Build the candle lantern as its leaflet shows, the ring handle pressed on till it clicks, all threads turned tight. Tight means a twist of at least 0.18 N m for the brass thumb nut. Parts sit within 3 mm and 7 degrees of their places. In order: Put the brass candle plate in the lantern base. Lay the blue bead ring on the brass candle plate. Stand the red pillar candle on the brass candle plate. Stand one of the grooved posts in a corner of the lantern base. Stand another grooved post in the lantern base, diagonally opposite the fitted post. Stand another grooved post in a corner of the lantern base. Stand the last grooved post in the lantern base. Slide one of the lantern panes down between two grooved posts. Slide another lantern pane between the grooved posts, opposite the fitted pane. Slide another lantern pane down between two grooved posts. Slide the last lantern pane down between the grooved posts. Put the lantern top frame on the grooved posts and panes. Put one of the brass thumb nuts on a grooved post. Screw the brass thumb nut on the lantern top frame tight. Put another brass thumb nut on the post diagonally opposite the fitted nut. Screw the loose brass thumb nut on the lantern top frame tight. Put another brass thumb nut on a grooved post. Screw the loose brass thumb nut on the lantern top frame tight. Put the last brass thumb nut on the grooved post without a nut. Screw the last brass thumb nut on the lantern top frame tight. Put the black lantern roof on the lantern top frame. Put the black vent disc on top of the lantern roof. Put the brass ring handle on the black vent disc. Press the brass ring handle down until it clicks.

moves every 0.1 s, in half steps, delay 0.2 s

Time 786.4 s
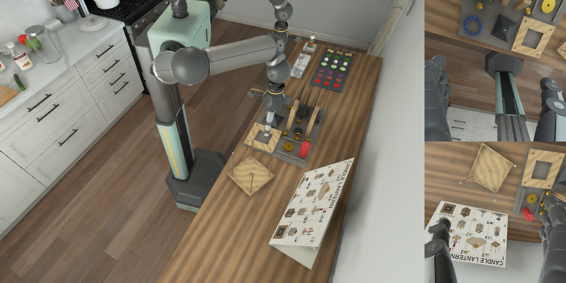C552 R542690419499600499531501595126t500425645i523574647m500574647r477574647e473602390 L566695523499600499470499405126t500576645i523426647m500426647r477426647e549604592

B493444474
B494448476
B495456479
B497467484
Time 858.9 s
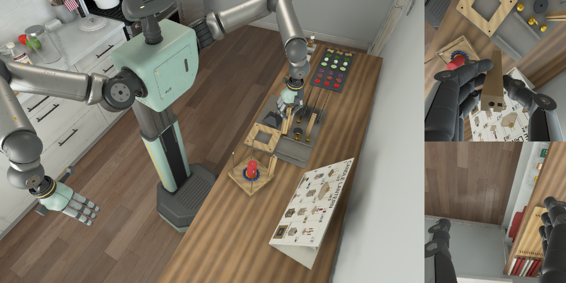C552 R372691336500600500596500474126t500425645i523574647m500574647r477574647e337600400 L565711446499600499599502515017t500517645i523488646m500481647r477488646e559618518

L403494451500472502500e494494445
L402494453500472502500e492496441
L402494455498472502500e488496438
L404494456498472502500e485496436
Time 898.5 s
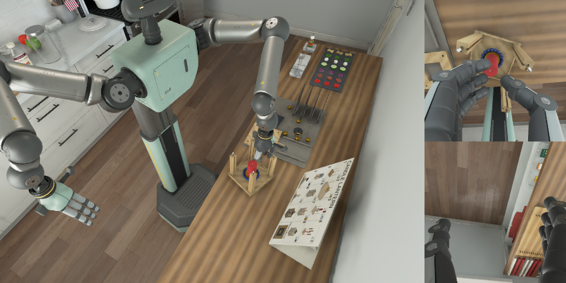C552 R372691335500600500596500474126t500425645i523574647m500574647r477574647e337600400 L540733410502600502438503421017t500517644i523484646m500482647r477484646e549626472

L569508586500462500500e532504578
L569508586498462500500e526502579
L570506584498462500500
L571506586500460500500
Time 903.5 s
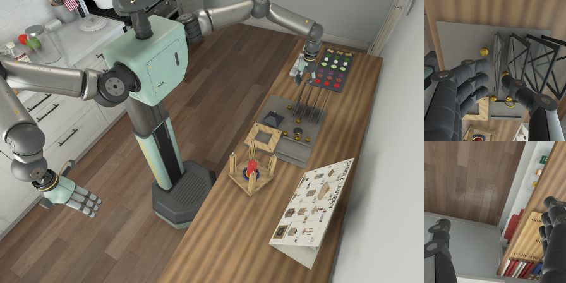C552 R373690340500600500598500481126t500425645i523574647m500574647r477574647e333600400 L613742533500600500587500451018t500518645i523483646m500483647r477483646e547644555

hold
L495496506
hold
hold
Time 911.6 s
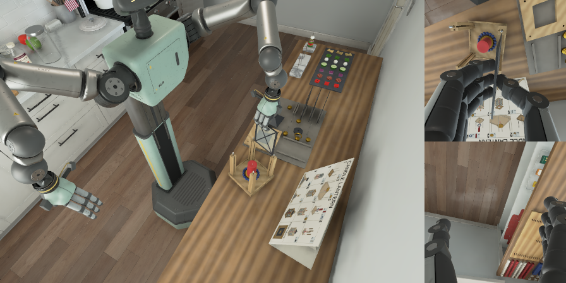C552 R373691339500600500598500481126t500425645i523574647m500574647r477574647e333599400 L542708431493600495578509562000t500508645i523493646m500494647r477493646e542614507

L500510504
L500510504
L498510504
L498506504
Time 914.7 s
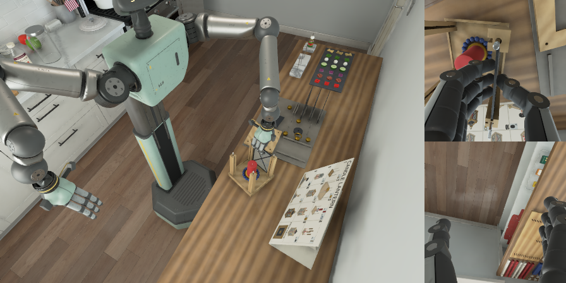C552 R373691339500600500598500481126t500425645i523574647m500574647r477574647e333599400 L542752431493600495578509562000t500510645i523492646m500492647r477492647e546640499

Lt500507499i500494500m500491499r500493500
Lt500508499i500494500m500493499
Lt500505500
Lt500502500m500499500
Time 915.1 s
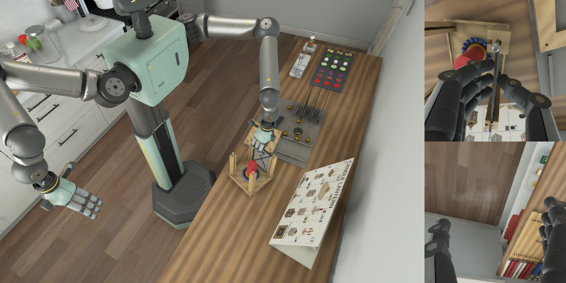C552 R373691339500600500598500481126t500425645i523574647m500574647r477574647e333599400 L542752432492600495578509562005t500512645i523489646m500489647r477489647e546640499

hold
L500496504
L500482504
L500464504t500502500i500498500m500498500r500498500
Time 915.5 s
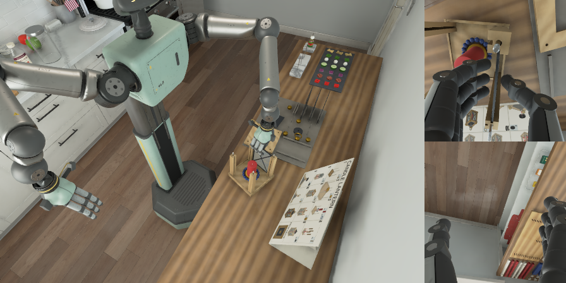C552 R373691339500600500598500481126t500425645i523574647m500574647r477574647e333599400 L542752432493600495578509562015t500517645i523485646m500485647r477485647e546640499

L503446506500502500500
L509436513500506500500e498458516
L525446533500512500500e501458528
L542466555500520498500e506468543
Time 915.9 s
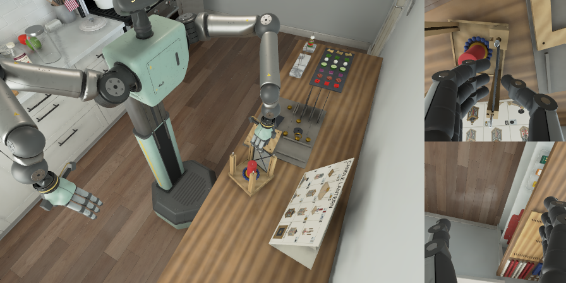C552 R373691339500600500598500481126t500425645i523574647m500574647r477574647e333599400 L542746432493600495578509562016t500518645i523484646m500484647r477484647e546636501

L559486571498526498500e510486555
L568496580498530498500e514504562
L572502584500532496500e513512564
L570502582500532496500e511518564
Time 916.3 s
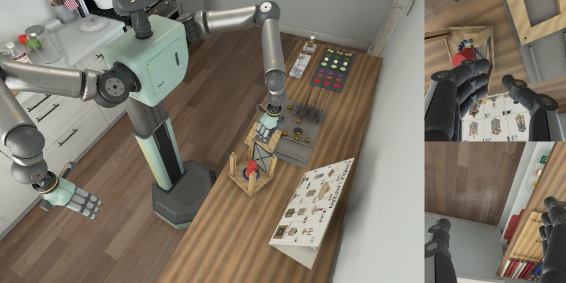C552 R373691339500600500598500481126t500425645i523574647m500574647r477574647e333599400 L550738441493600496586508550018t500519645i523483646m500483647r477483647e548629510

L570502582500532496500e508514559
L570502582500532496500e506518557
L568502582500532496500e503516551
L568504584500532496500e501518548
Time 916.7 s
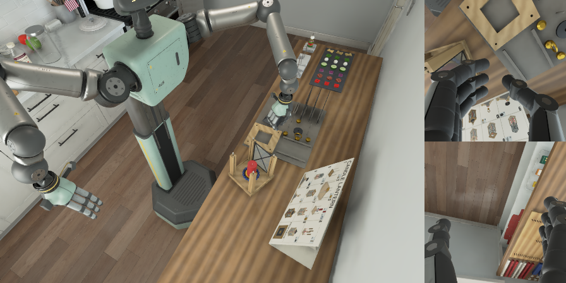C552 R373691339500600500598500481126t500425645i523574647m500574647r477574647e333599400 L566738459494600497596506529018t500519645i523483646m500483647r477483647e550632525

L568502582500532496500e500514542
L568502580500532498500
L570502582500532498500e499512530
L568502580500530496500e499516524
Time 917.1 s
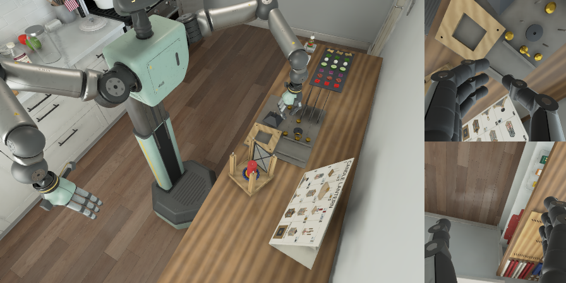C552 R373691339500600500598500481126t500425645i523574647m500574647r477574647e333600400 L581739476496600498600504505018t500519645i523483646m500483647r477483647e550635536

L570502582500532496500e500518518
L568502582502532496500e501518510
L570502584502532496500
L566500577500532496500e502518500
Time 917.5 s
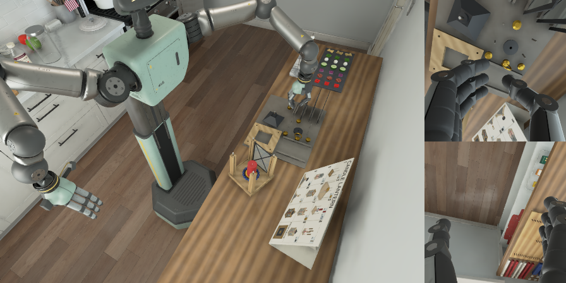C552 R373691339500600500598500481126t500425645i523574647m500574647r477574647e333599400 L596740493497600498598503482018t500519645i523483646m500483647r477483647e550638542

L559500571500530496500
L548500557502524498500
L536500542502518498500
L523498527500512498500
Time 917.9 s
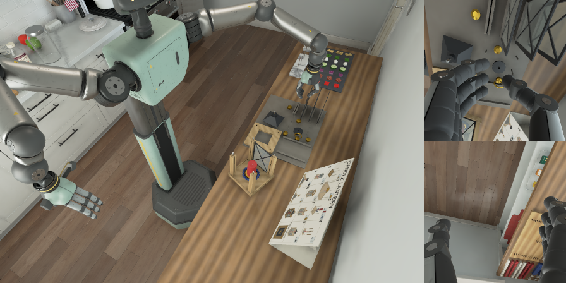C552 R374691339500600500598500481126t500425645i523574647m500574647r477574647e333599400 L612741511499600500591501458018t500519645i523483646m500483647r477483647e550642542

L509498513
hold
hold
L498498502
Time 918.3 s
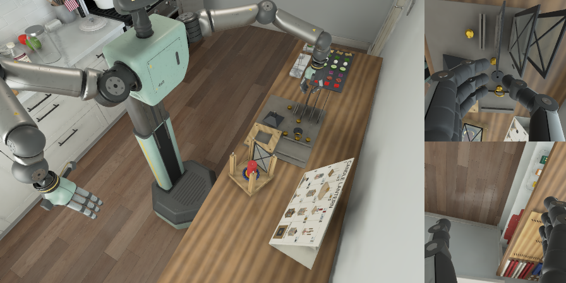C552 R374691339500600500598500481126t500425645i523574647m500574647r477574647e333599400 L617741516499600500587501452018t500519645i523483646m500483647r477483647e551643540

B500501500
B499509500
B499522500
B500533499
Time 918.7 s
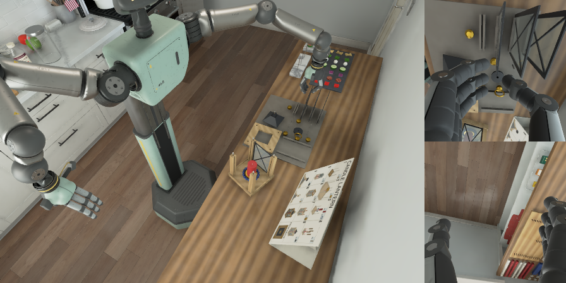C552 R373691339500600500598500481126t500425645i523574647m500574647r477574647e334599401 L617741517500600500588501452018t500519645i523483646m500483647r477483647e551643541

B500533499
B500522500
hold
hold
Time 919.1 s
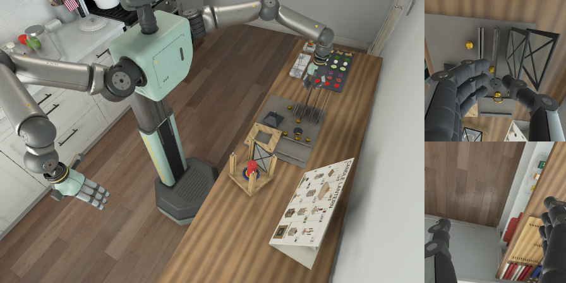C552 R379691349500600500598500481126t500425645i523574647m500574647r477574647e339599410 L623741526500600500587500451018t500519645i523483646m500483647r477483647e557643549

hold
hold
hold
hold
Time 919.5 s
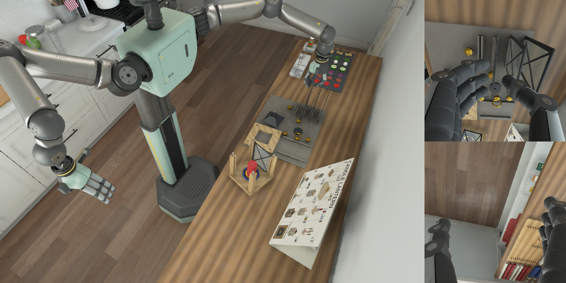C552 R381691350500600500598500481126t500425645i523574647m500574647r477574647e341599411 L624740527499600500587501451018t500519645i523483646m500483647r477483647e558642552

hold
hold
hold
hold
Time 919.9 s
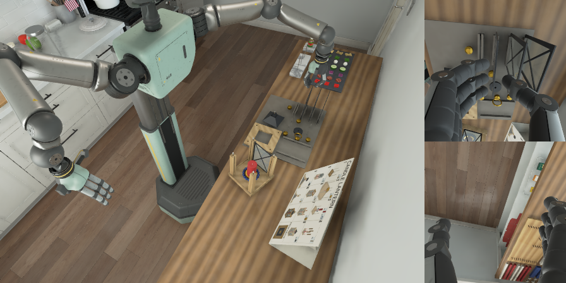C552 R381690351500600500598500481126t500425645i523574647m500574647r477574647e340599411 L625741528499600500588501452018t500519645i523483646m500483647r477483647e558643551

Re504510502 L491498491500500498500
L489502491
L492502495
hold
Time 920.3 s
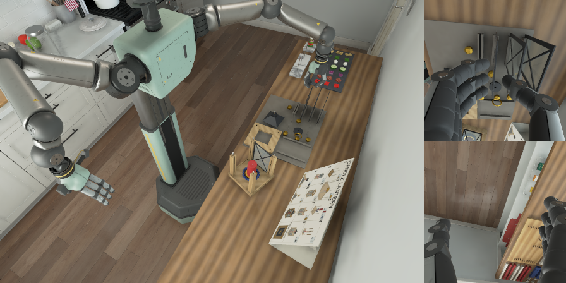C552 R381691350500600500598500481126t500425645i523574647m500574647r477574647e340600411 L624741526500600500587500452018t500519645i523483646m500483647r477483647e558643552

hold
L498500502
hold
hold
